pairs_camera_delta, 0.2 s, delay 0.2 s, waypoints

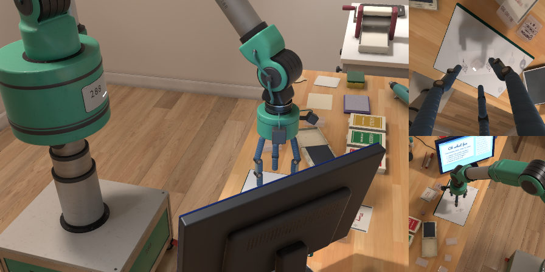R 184 105 1213, 5 85 53, 82 27 -51, 79. Camera 826, -4 -85 -53

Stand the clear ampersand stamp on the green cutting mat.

position x=-24 y=-52 z=-13 rotation rx=+0.0 ry=-0.7 rz=+0.2 grip=+7
